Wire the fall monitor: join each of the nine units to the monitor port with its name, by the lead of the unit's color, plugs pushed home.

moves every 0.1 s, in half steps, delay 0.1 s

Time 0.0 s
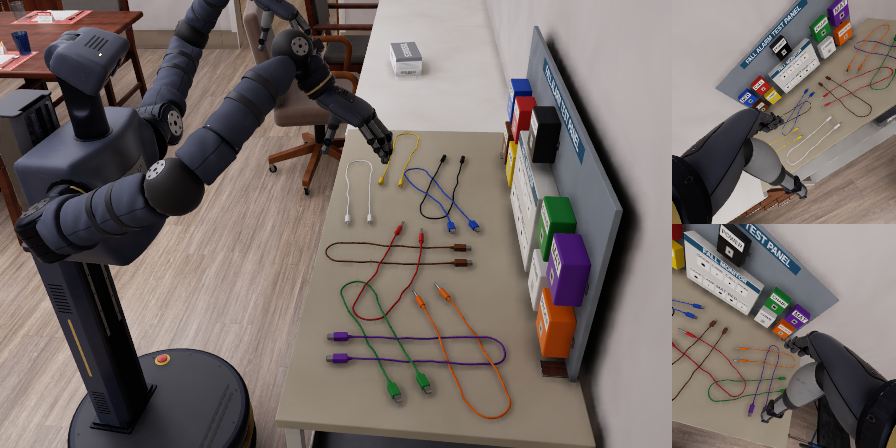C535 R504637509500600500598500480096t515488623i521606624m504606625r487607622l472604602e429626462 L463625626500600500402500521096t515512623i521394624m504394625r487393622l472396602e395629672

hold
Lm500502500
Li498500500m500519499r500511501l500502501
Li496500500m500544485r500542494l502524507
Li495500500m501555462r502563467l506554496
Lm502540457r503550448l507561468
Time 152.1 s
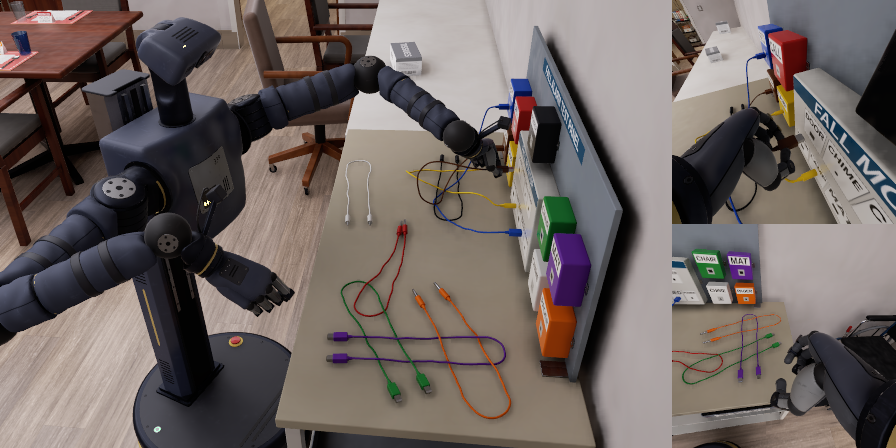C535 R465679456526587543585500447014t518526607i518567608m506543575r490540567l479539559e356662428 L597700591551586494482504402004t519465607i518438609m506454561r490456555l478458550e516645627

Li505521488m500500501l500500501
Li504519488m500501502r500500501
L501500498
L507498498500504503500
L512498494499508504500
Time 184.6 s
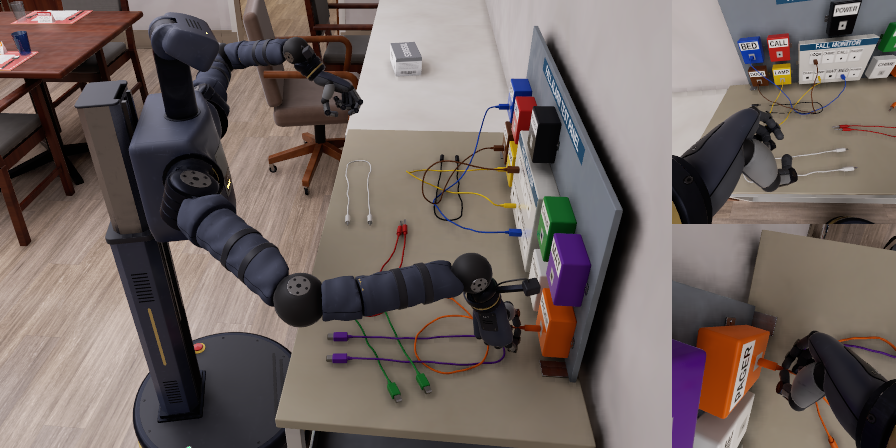C535 R583722475559554561492578438000t517541607i518557609m506543574r490540566l478539559e477679451 L498679637509587451402499481014t517474607i518432608m506456574r490460566l479461559e407658703

Ri504484489m500500497
R502500497t503517488i504484489m500500497r500500497l501501497
R508498496t503515490i503485491m500500497r500500497
R512498497t503515489i503485490m500500497r500500497l500500498
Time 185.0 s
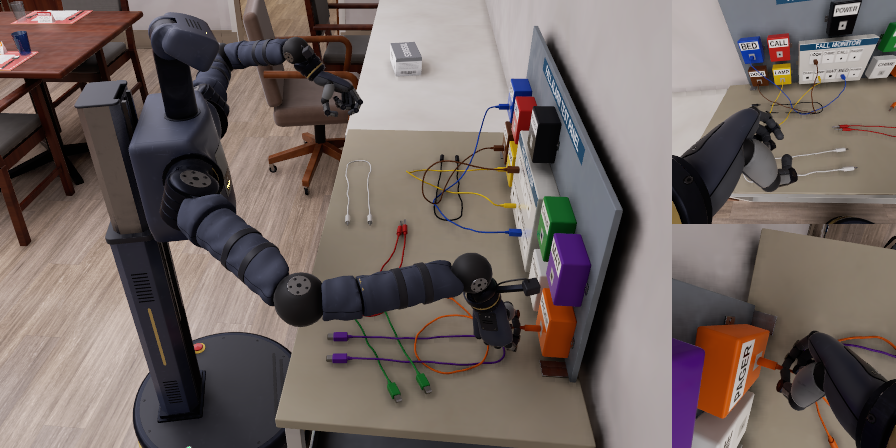C535 R583722475558554561492578438000t517543605i519554607m507543570r490540562l479540556e477679451 L498679637509586451402499481014t517474607i518432608m506456574r490460566l479461559e407658703

R518500496t503516489m500500497r500500497l500500498
R521500496t503514490i503486491m500500497r500501498
R521500496t502511493i502488494m500501499
R527500498t502509495i502491496r499501500l500500501 L506502499
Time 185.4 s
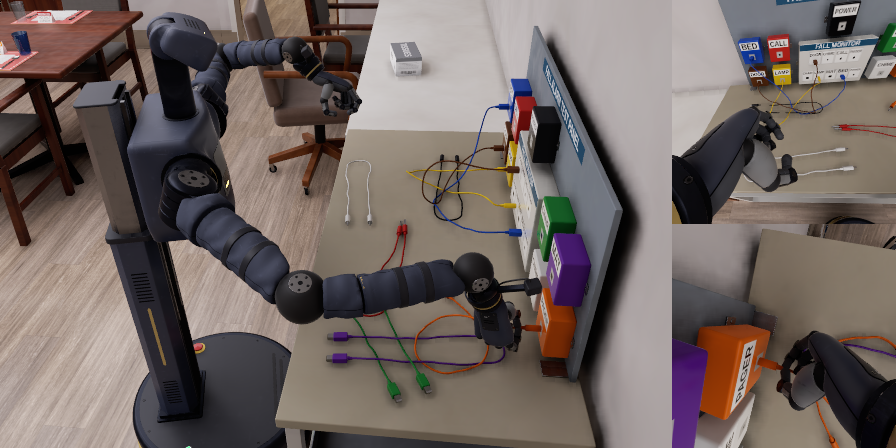C535 R584722475558554560492578438000t517543605i519554606m507544567r490541559l479540553e478679453 L498679637509586451402500481014t517474607i518432608m506456574r490460566l479461559e407658703

R530502497t501506497i501494498m500500502r499500501
R528502499t503506497i500493496r500500502l500500502
hold
R522502501t506508498i501491495m500500501
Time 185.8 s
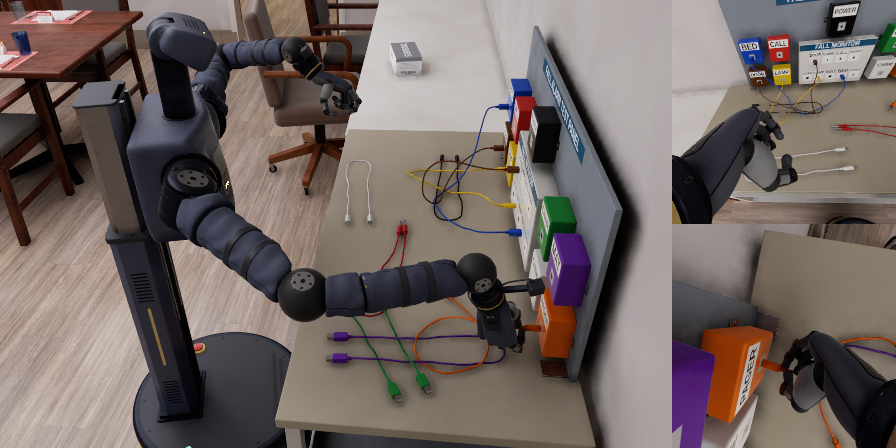C535 R585723475559554560492578438000t512542603i520555608m507544568r490541561l478540555e480679454 L497679637509586451402500481014t517474607i518432608m506456574r490460566l479461559e407658703

hold
hold
R512500501t507509497i501489494
R503498500
R502500501500500500500t506504499i501494496m500500501r500500501l501500501
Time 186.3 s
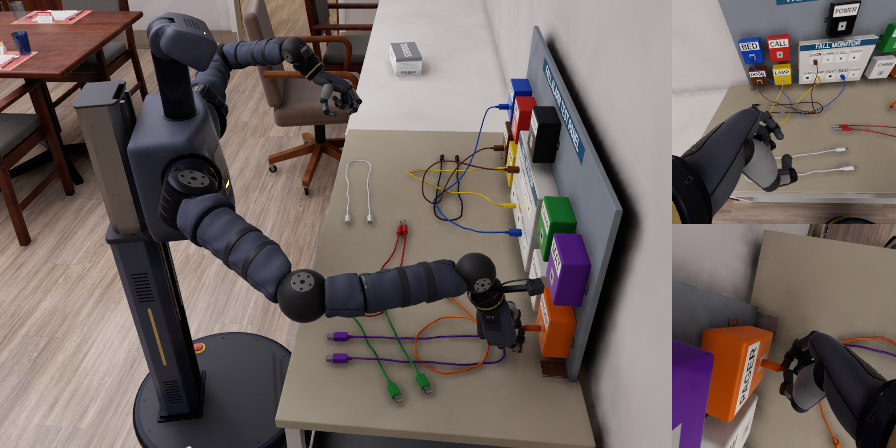C535 R585723475559554560492578438000t513542603i519555607m507544569r490541561l478540555e479679454 L498679637509586451402500481014t517474607i518432608m506456574r490460566l479461559e407658703

R503500500t505495502i500503499m500500502r500500502l501499502
Rt504488502i498509500m500500505l500498503
Rt504488502i498509500r500500502l500499503
Rt501491502i498507501r500500502 L501500498
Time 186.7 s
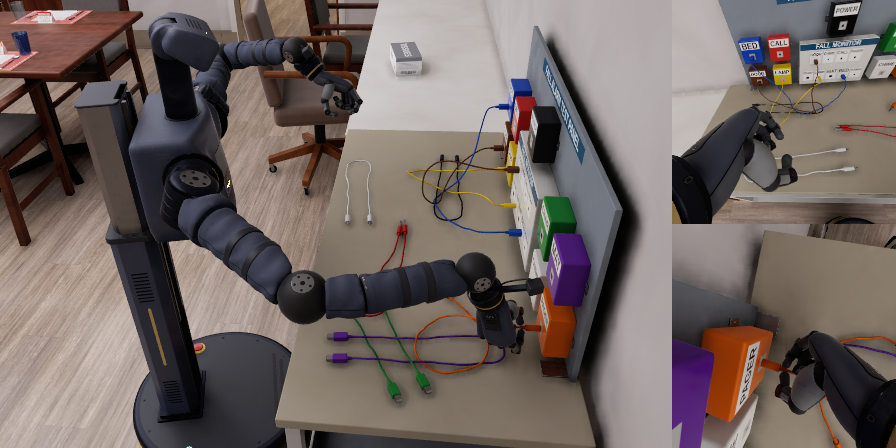C535 R586723475559554560492578438003t517534605i518561607m507544573r490541563l479539558e479679453 L498679637509587451402499481014t517474607i518432608m506456574r490460566l479461559e407658703

Rt500497501i499502501
Rm499500501r500499501
R496496499i500499500r500499501 L500500500
R478486486
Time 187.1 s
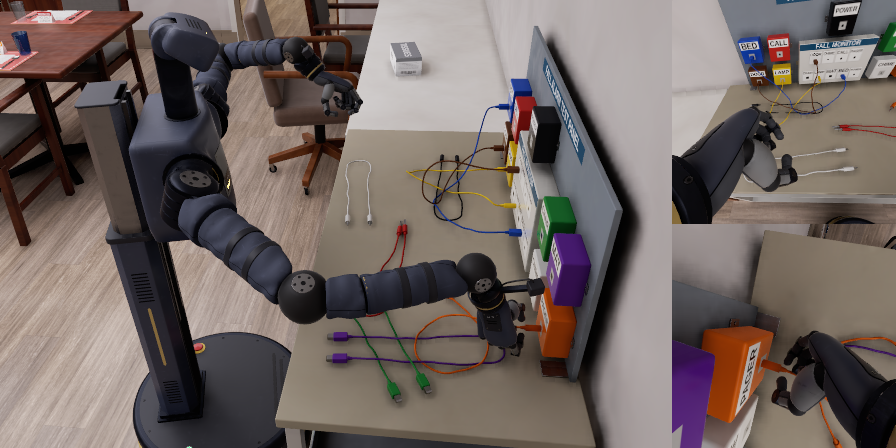C535 R585722475559554560492578438010t517529607i517565608m506544574r490541565l479539559e479679453 L498679637509587451402499481014t517474607i518432608m506456574r490460566l479461559e407658703

R458474473500498500500
R452470471494488501500
R457472478489474502500t500497500i500503500
R464476491484462501500
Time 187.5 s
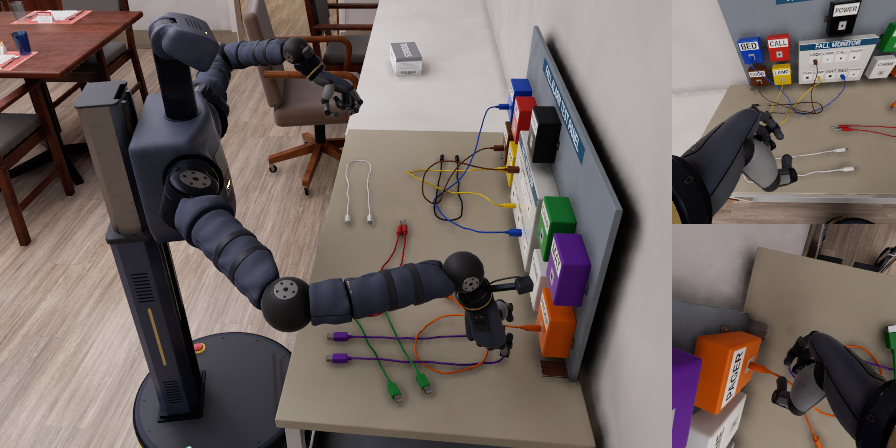C535 R577717470555556562495576435010t517529607i517565608m506544574r490540566l479539559e472677446 L498679636509587451402500481014t517474607i518432608m506456574r490460566l479461559e407658703

R466478505480454500500e483476482
R470480517477450498500e491480488
R471484528477448498500
R478490539478448496500
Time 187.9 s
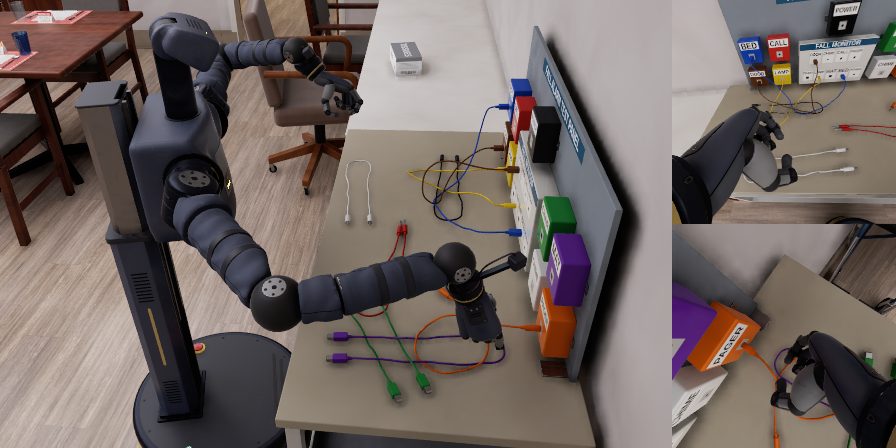C535 R569713472533566568520565427014t517526607i518567608m506544575r490540566l479539559e468673443 L498679637509587451402499481014t517474607i518432608m506456574r490460566l479461559e407658703

R487494545479448492500
R489498549480448490500
R487498548481450488500
R487498548482450487500
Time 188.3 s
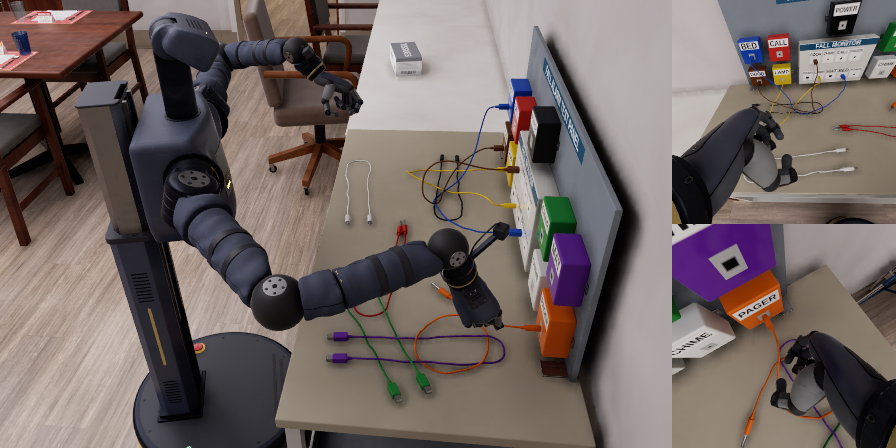C535 R565713481511575565552551432014t517526607i518567608m506544575r490540566l479539559e469672443 L498679637509587451402499481014t517474607i518432608m506456574r490460566l479461559e407658703

R487500548484450485500
R487502548485448484500
R485504546487448480500
R484504548490450480500
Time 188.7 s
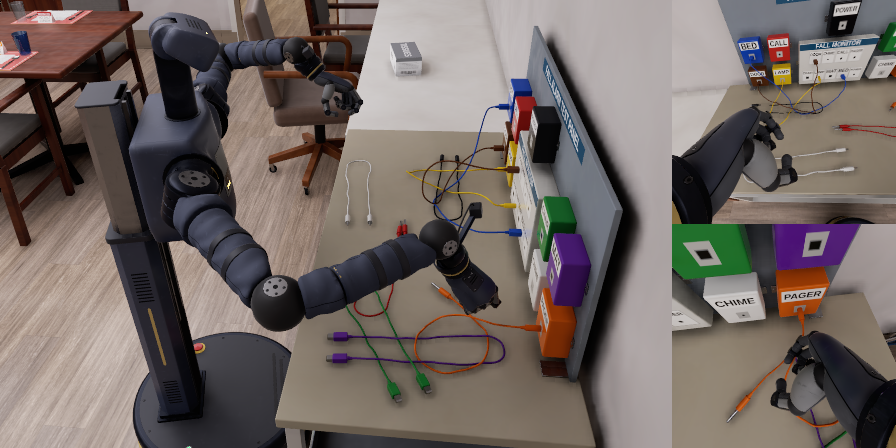C535 R561713491497582556580536452014t517526607i518567608m506544575r490540566l479539559e469673443 L498679637509587451402499481014t517474607i518432608m506456574r490460566l479461559e407658703

R485504546492450481500
R487506548493450480500
R485508546494450478500
R484512545497448478500
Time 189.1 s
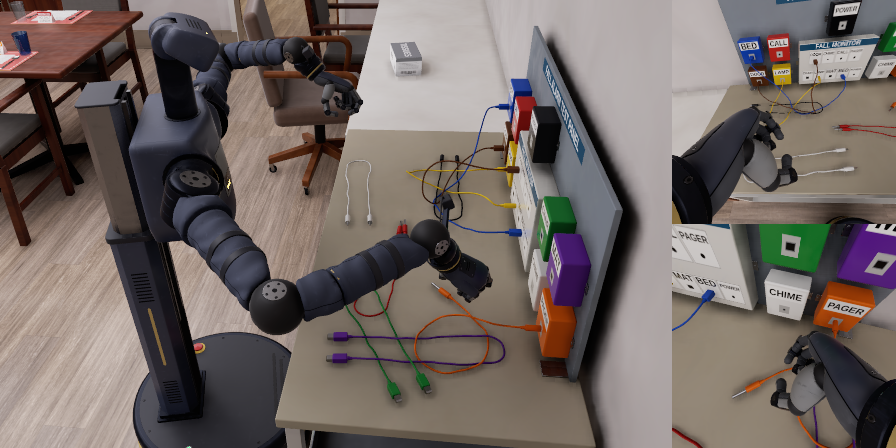C535 R558715501490587548597520484014t517526607i518567608m506544575r490540566l479539559e468675443 L498679637509587451402499481014t517474607i518432608m506456574r490460566l479461559e407658703

R486516542500448477500
R489524534503454480500
R491530526503460482500
R494534515501472488500
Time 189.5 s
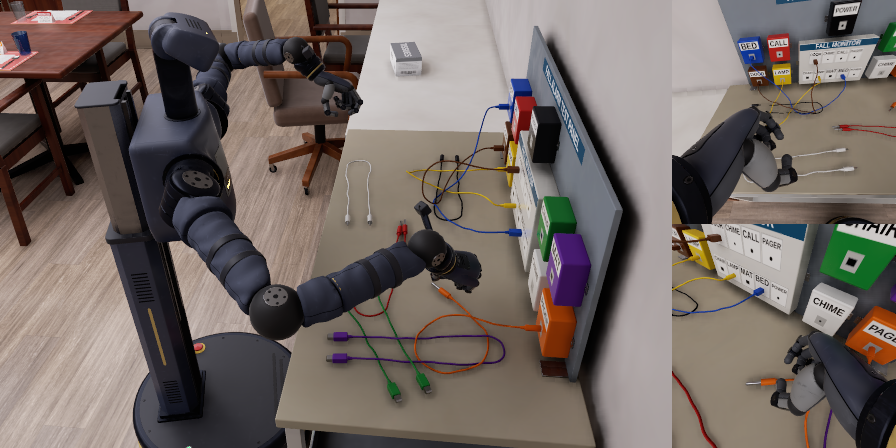C535 R555719510487589544598504520014t517526607i518567608m506544575r490540566l479539559e468678443 L498679637509587451402499481014t517474607i518432608m506456574r490460566l479461559e407658703

R498536506502486494500
R499528502
R500516500500498500500
R500506500
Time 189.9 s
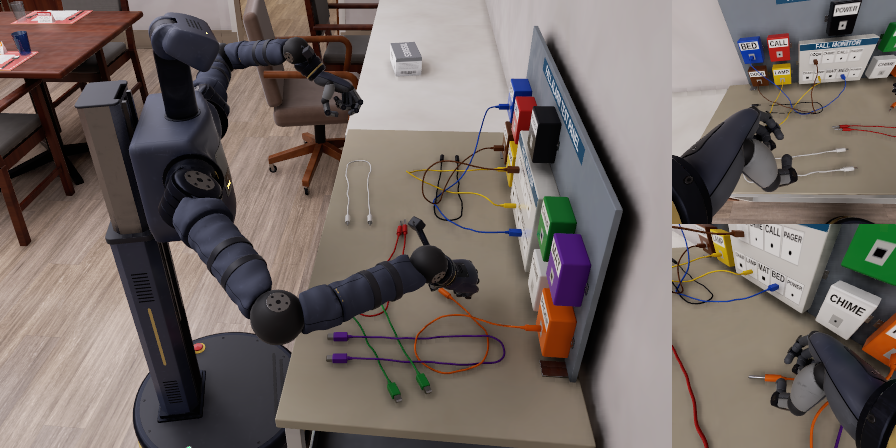C535 R554725511487589544595500530014t517526607i518567608m506544575r490540566l479539559e467682444 L498679637509587451402499481014t517474607i518432608m506456574r490460566l479461559e407658703

hold
hold
hold
R498518509
R495534516
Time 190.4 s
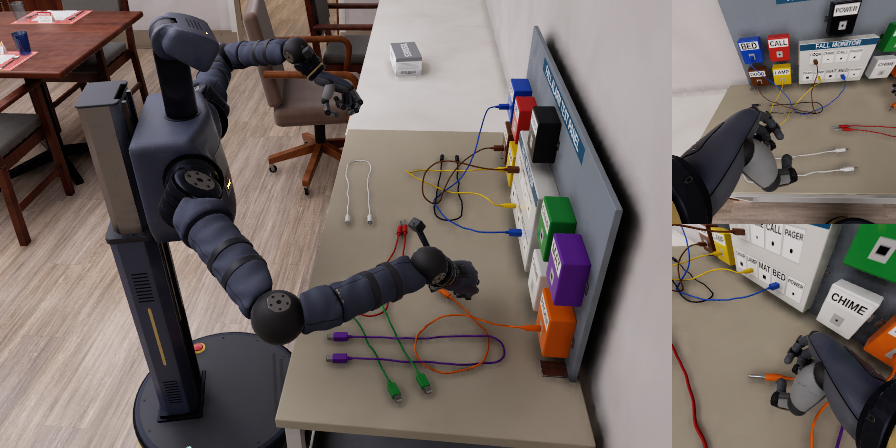C535 R554726511486589543595500530014t517526607i518567608m506544575r490540566l479539559e467682444 L498679637509587451402499481014t517474607i518432608m506456574r490460566l479461559e407658703

R496540515
R498532506
R499524502
R500518500
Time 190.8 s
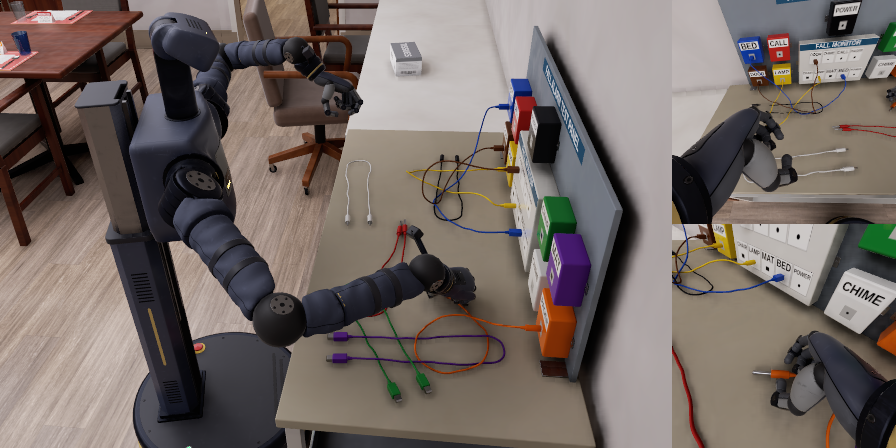C535 R554733514486589543595500530014t517526607i518567608m506544575r490540566l479539559e468685445 L498679637509587451402499481014t517474607i518432608m506456574r490460566l479461559e407658703

R500510500
R500504500
hold
Rt500504500i500495500
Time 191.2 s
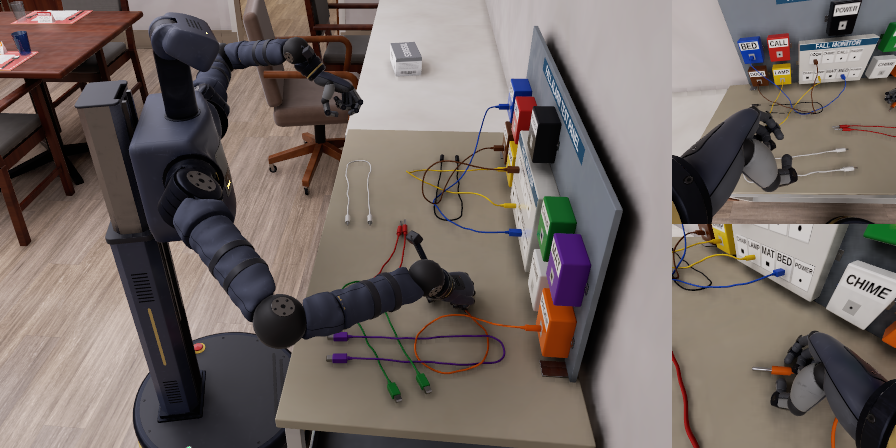C535 R554736514486589543595500530014t517526607i518567608m506544575r490540566l479539559e468686446 L498679637509587451402499481014t517474607i518432608m506456574r490460566l479461559e407658703

Rt500505500
Ri500495500
Ri501494500
Rt500502500
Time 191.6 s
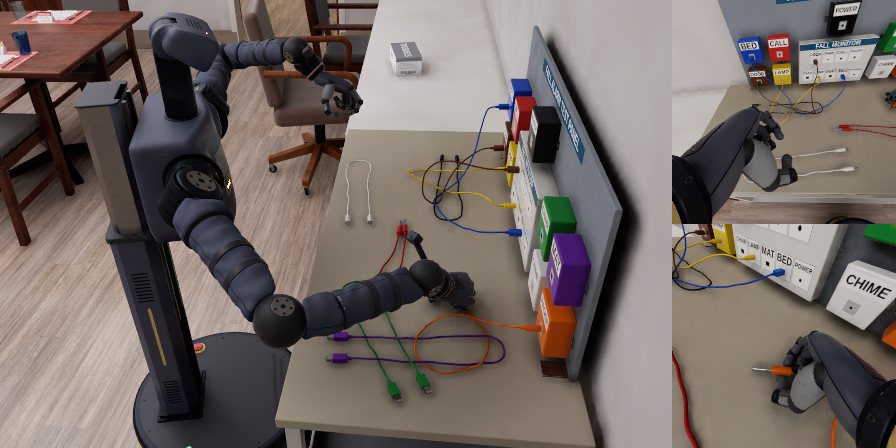C535 R554736514486589543595500530008t518530607i518563608m506543574r490540566l479539559e468686446 L498679637509587451402499481014t517474607i518432608m506456574r490460566l479461559e407658703

Rt500502500i501494500
Rt500503500i500494500
Rt500501499i500497498
Rt500506497i501493496m500500498r500500498l500501498
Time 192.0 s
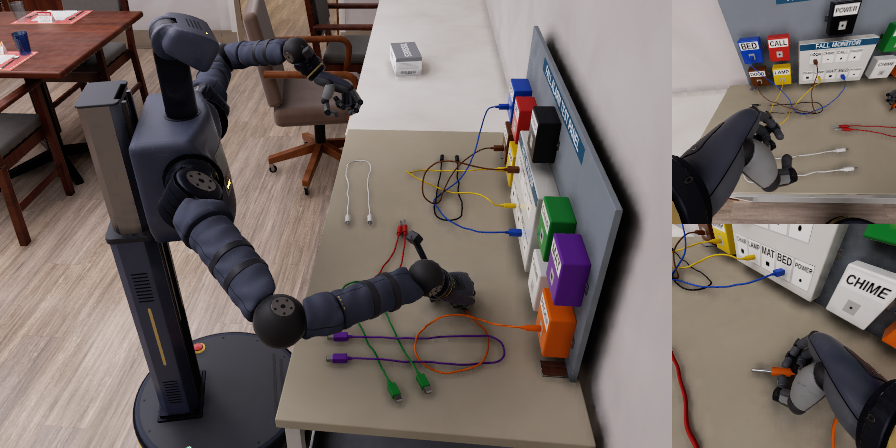C535 R554736514486589543595500530003t518532607i518558609m506543574r490540566l479539559e468686446 L498679637509587451402499481014t517474607i518432608m506456574r490460566l479461559e407658703

R500502500t501511494i502490493m500500497r500500497l501500497
Rt500506497i501494497m500500497l501500497
R500494500t501504498i501496498m500500497r500500497l501501497
R500488500t500504498m500500497r500500497l500500498
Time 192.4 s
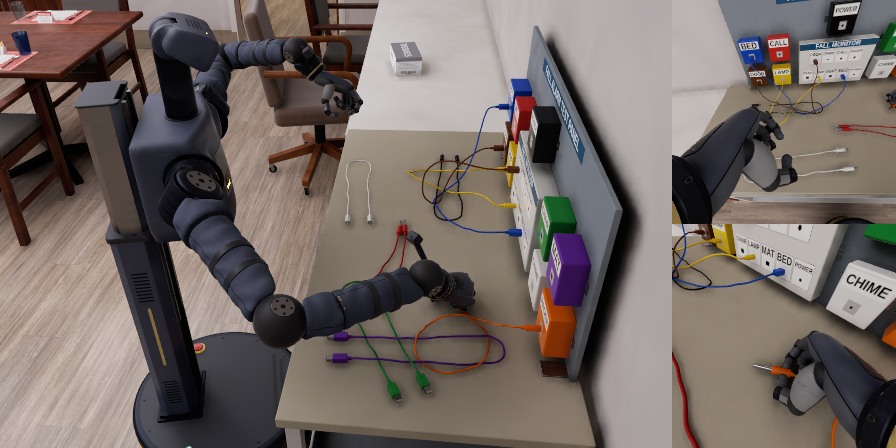C535 R554736514486589543595500530001t518533606i519556607m506544572r491540563l479539557e468686446 L498679637509587451402499481014t517474607i518432608m506456574r490460566l479461559e407658703

R500478500m500500497l500500498
R499468502m500500497r500500497l500500498
R500452500e500476493
R500440500i501495497m500500497r499501497l500501498
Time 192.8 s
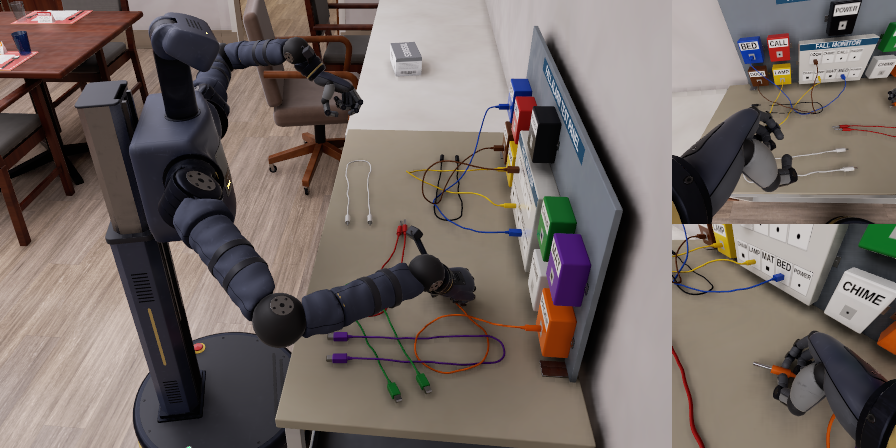C535 R553732514486589543595500530001t518534606i519557608m506544568r491540560l479539554e468684445 L498679637509587451402499481014t517474607i518432608m506456574r490460566l479461559e407658703

R500430500
R500434500m501500497
R500458500m500501498r500501499l500501499
R499486502500500500500
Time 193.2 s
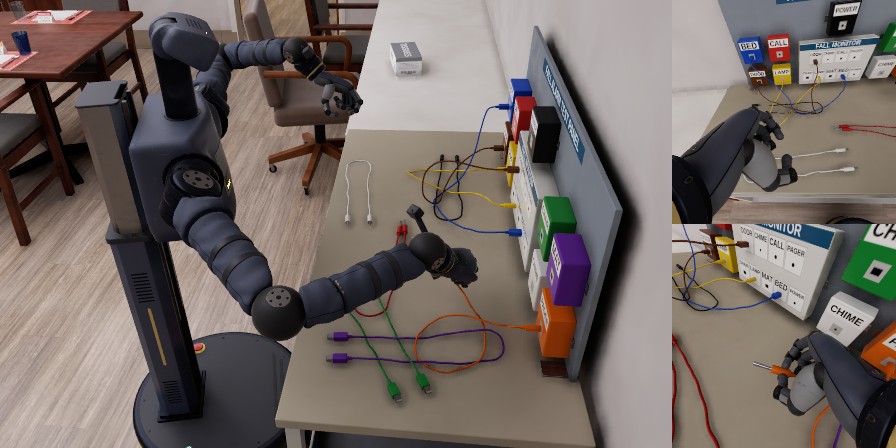C535 R554718514486589543595500530001t518534606i519557608m506544565r490541557l479540552e468679444 L498679637509587451402499481014t517474607i518432608m506456574r490460566l479461559e407658703

R500498500
Rm500501499r500502499
hold
hold
hold
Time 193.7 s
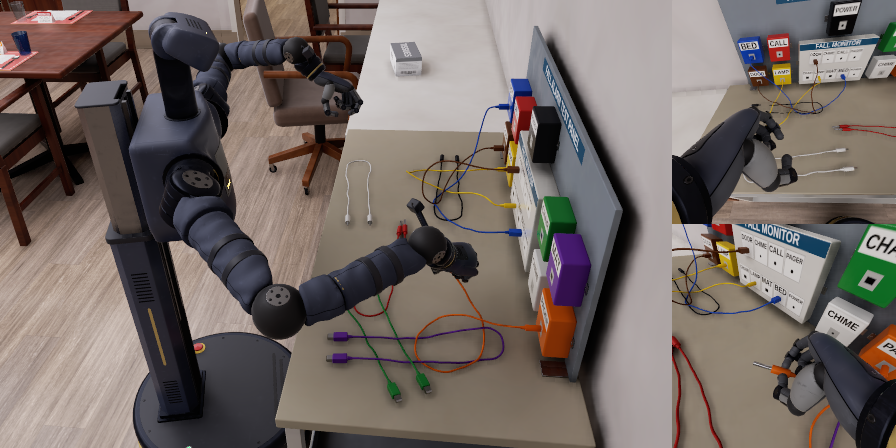C535 R554716514486589543595500530002t518534606i519557608m506545563r490543556l478541551e468678444 L498679637509587451402499481014t517474607i518432608m506456574r490460566l479461559e407658703

R500496500
R500474500
R499448502
R499426502
R500410500
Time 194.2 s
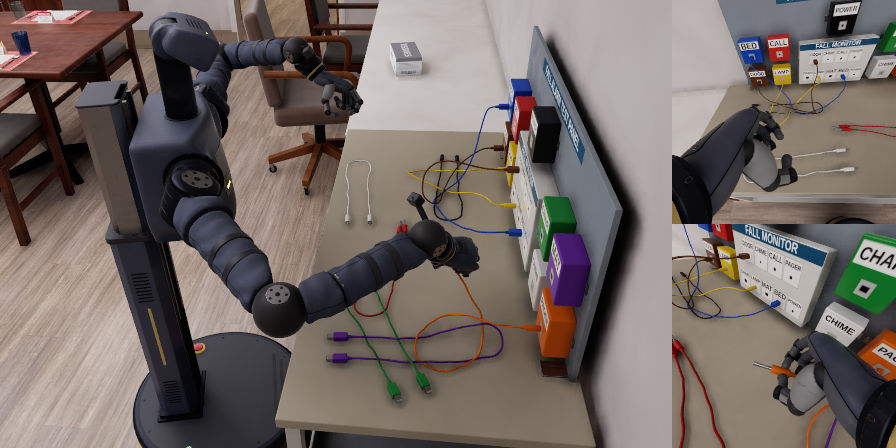C535 R554710514487589543595500530002t518534606i519557608m506545563r490543556l478541551e469677444 L498679637509587451402499481014t517474607i518432608m506456574r490460566l479461559e407658703

R500398500
R500394500
R500390500
R500392500
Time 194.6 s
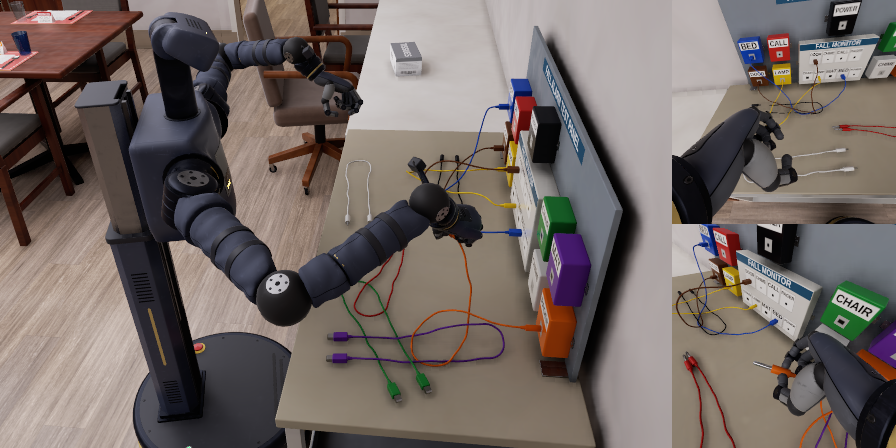C535 R553689514487589543595500530002t518534606i519557608m506545563r490543556l478541551e472671445 L498679637509587451402499481014t517474607i518432608m506456574r490460566l479461559e407658703

R500400500
R499416502
R500450500e510476507
Re501488498
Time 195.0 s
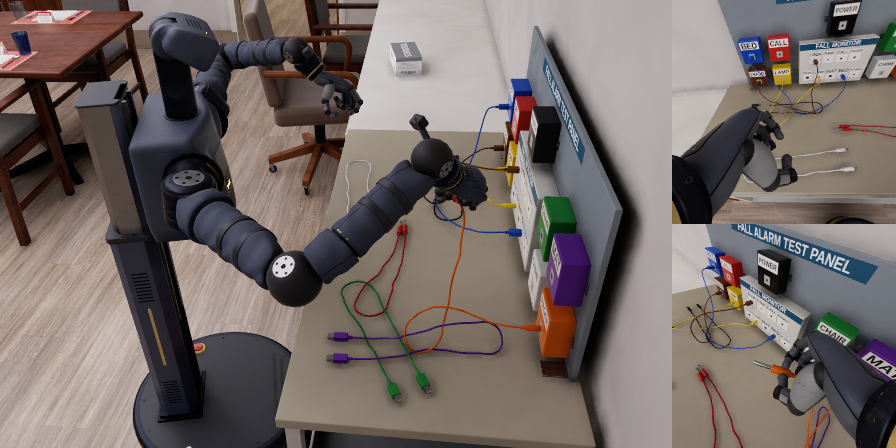C535 R553668514487589543595500530002t518534606i519556608m506545563r490543556l478541551e476663448 L498679637509587451402499481014t517474607i518432608m506456574r490460566l479461559e407658703

hold
hold
hold
R499500502
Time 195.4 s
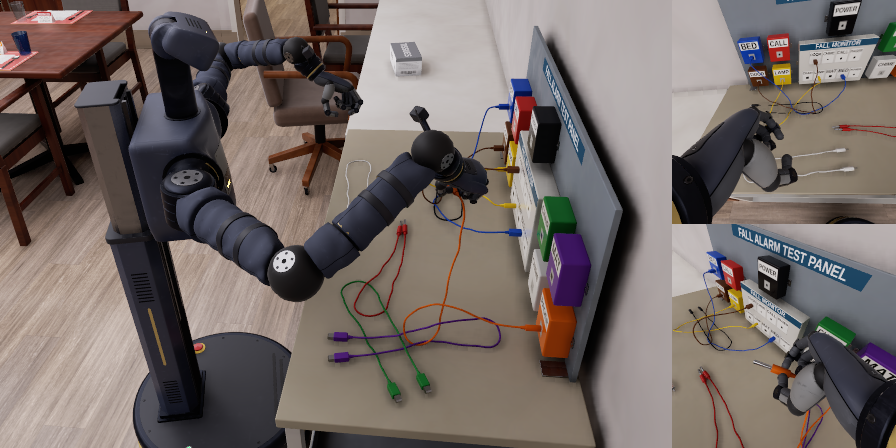C535 R553666514486589543595500530002t518534606i519557608m506545563r490543556l478541551e477662448 L498679637509587451402499481014t517474607i518432608m506456574r490460566l479461559e407658703

B500500505
B500500519
B500500535
L499500504 B500500543
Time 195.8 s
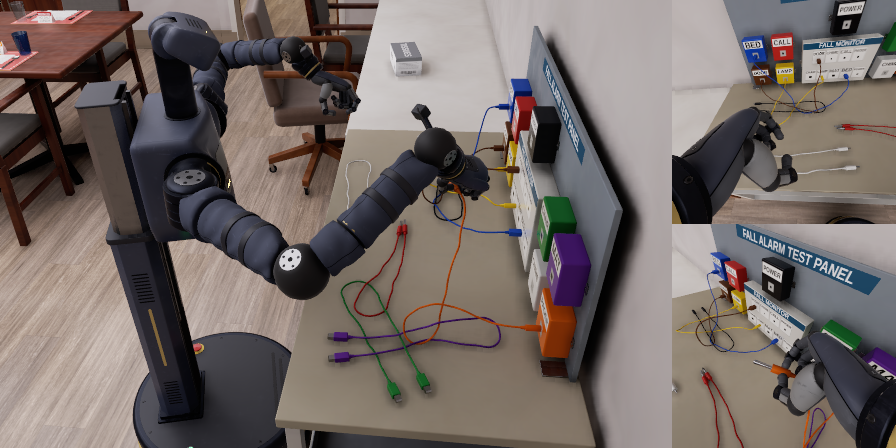C535 R555666519485589543594500533002t518534606i519557608m506545563r490543556l478541551e479662450 L496679640511587451402499478014t517474607i518432608m506456574r490460566l479461559e404658703

R501498506 B500500535
B500500518
R499500494 L501498496
hold
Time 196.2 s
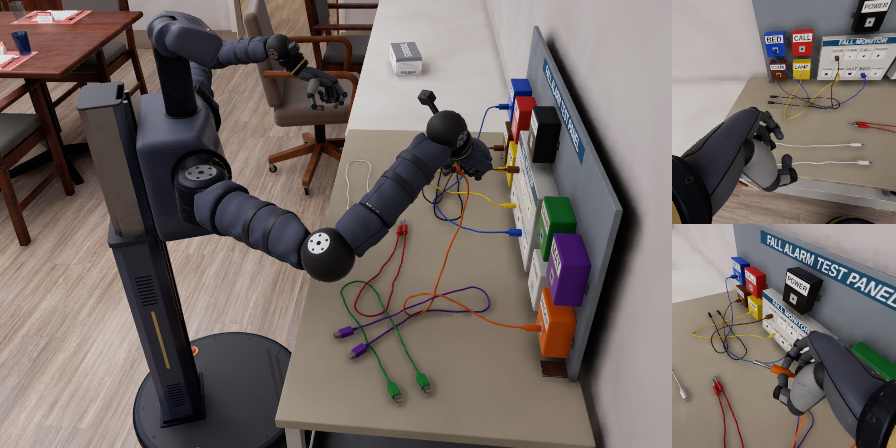C535 R558666534481589541591500541002t518534606i519557608m506545563r490543556l478541551e490662459 L489679649515586452405499470014t517474607i518432608m506456574r490460566l479461559e390658703

hold
hold
hold
hold
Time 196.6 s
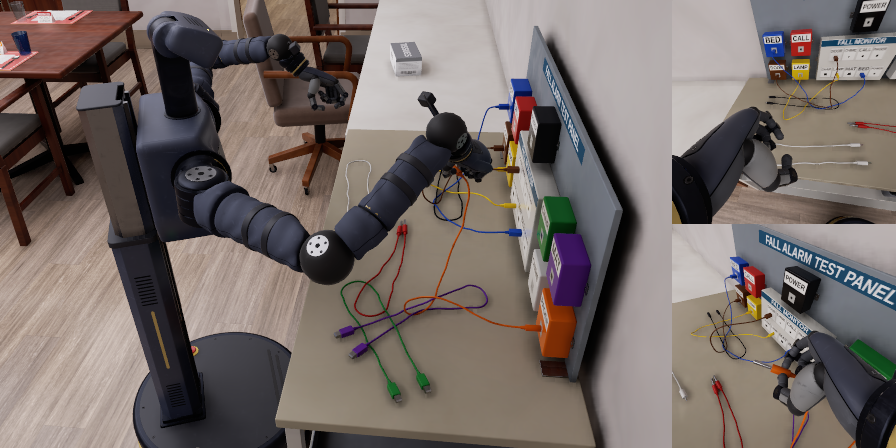C535 R558666533481589541591500541002t518534606i519557608m506545563r490543556l478541551e489662458 L489679648515587452405499470014t517474607i518432608m506456574r490460566l479461559e390658703

L500500497
hold
hold
R504504508497516508500
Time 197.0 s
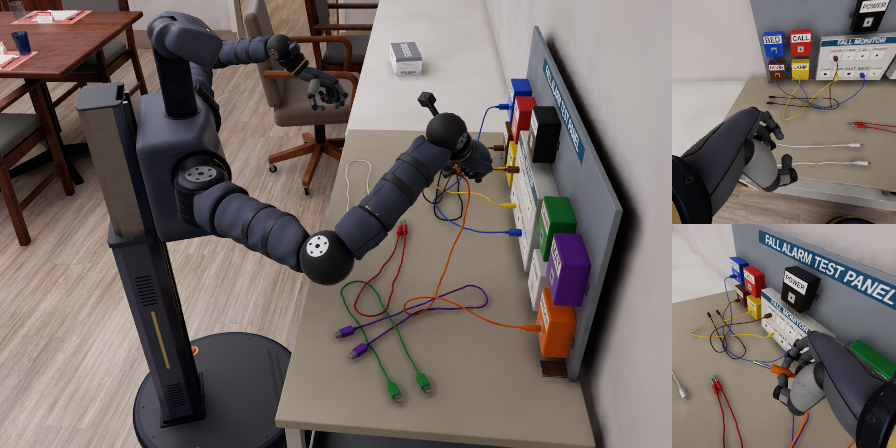C535 R558666533481589541591500541002t518534606i519557608m506545563r490543556l478541551e489662458 L489679648515587452405499470014t517474607i518432608m506456574r490460566l479461559e390658703

R511510516494534515500
R514512521491544518500
R515516524492550521500
R515516524496552522500
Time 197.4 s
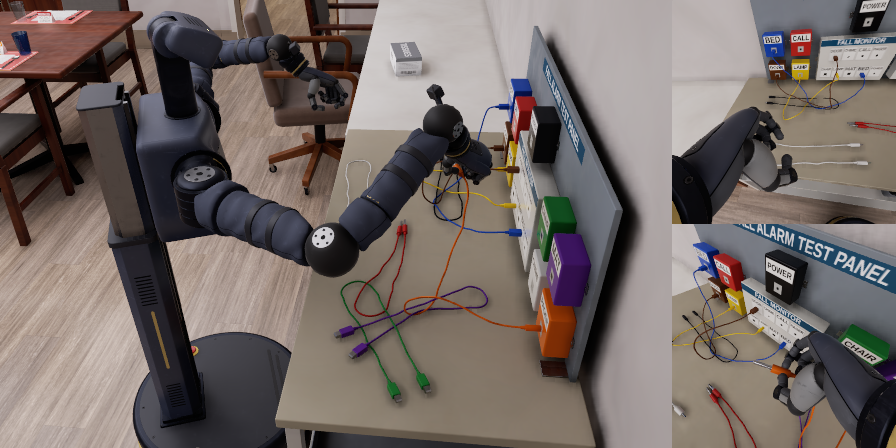C535 R560668536482589542598512516002t518534606i519557608m506545563r490543556l478541551e492660461 L489679648515587452405499470014t517474607i518432608m506456574r490460566l479461559e390658703

R514516521498552523500
R516516519500550523500
R516518519500550523500
R516518519503552522500
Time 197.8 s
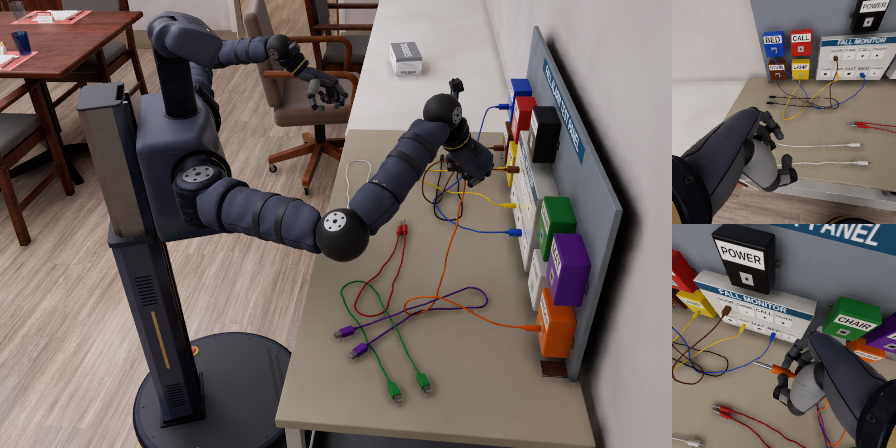C535 R564672541484586548593529479002t518534606i519557608m506545563r490543556l478541551e496657468 L489679648515587452405499470014t517474607i518432608m506456574r490460566l479461559e390658703

R516518519506552522500
R515520516509552522500
R516520515510552523500
R518522513513550520500
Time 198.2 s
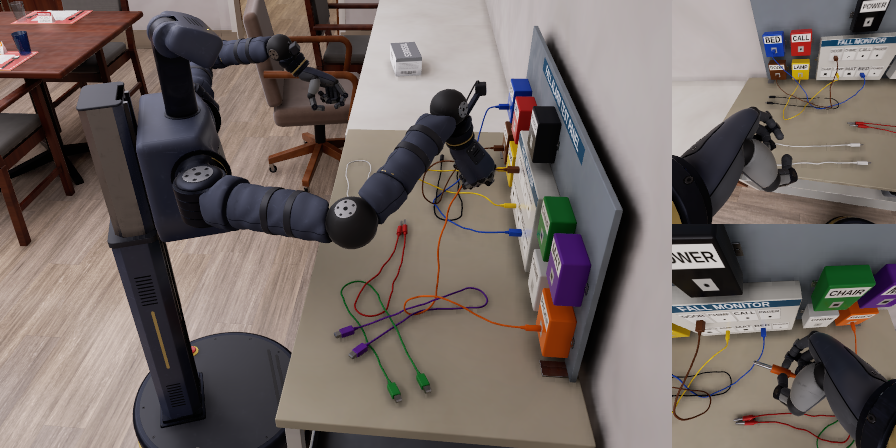C535 R567676545490581557572545448002t518534606i519557608m506545563r490543556l478541551e501656476 L489679648515587452405499470014t517474607i518432608m506456574r490460566l479461559e390658703

R516522512514550518500
R516524509517552518500t500503498
R514524508518552516500
R515526506519550514500
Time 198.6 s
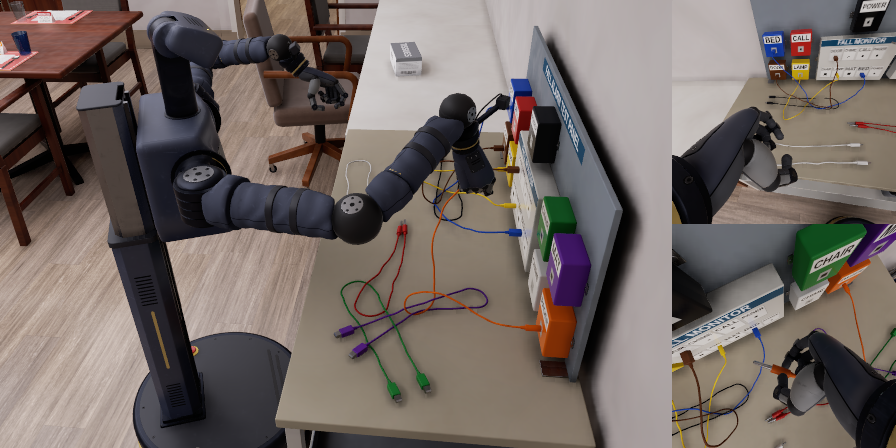C535 R572681548503574568541561432002t518534606i519557608m506545563r490543556l478541551e503658481 L489679648515587452405499470014t517474607i518432608m506456574r490460566l479461559e390658703

R516526505522550511500
R515526504521552508500
R514524501522552507500
R514524501524550505500
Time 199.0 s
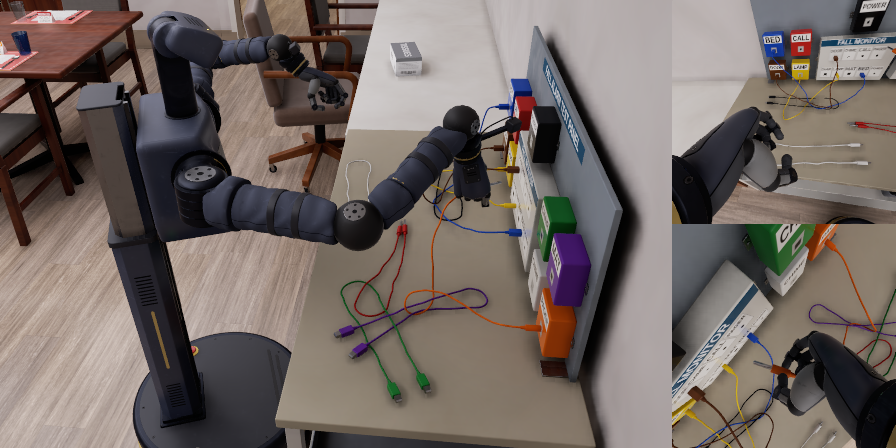C535 R576686549525564573509574433002t518534606i519557608m506545563r490543556l478541551e504662482 L489679648515587452405499470014t517474607i518432608m506456574r490460566l479461559e390658703

R514526501522548504500
R517530500519540502500
R521532498513528500500
R526536495506514499500
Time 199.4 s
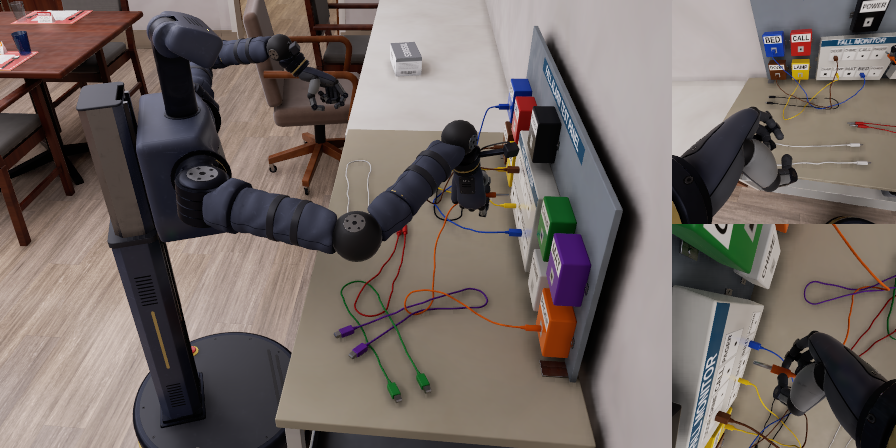C535 R580692549547553570487583446002t518534606i519557608m506545563r490543556l478541551e503667481 L489679648515587452405499470014t517474607i518432608m506456574r490460566l479461559e390658703

R529538494503504500500
R522526497
R513514500500500500500
hold
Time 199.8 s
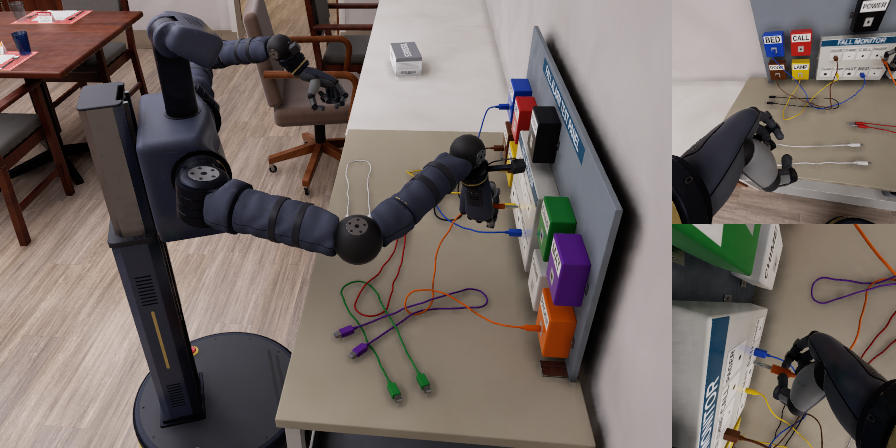C535 R586698548550552569485584448002t518534606i519557608m506545563r490543556l478541551e503670482 L489679648515587452405499470014t517474607i518432608m506456574r490460566l479461559e390658703

R501502498
hold
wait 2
R507500500
R514502501
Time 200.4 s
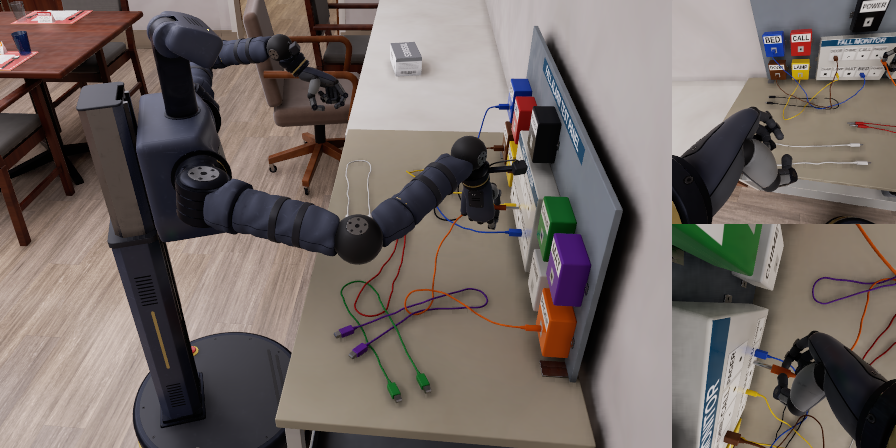C535 R586699548550552569485584448002t518534606i519557608m506545563r490543556l478541551e503670483 L489679648515587452405499470014t517474607i518432608m506456574r490460566l479461559e390658703

R517504500
R517504500
R514502501
R510500500501502498500
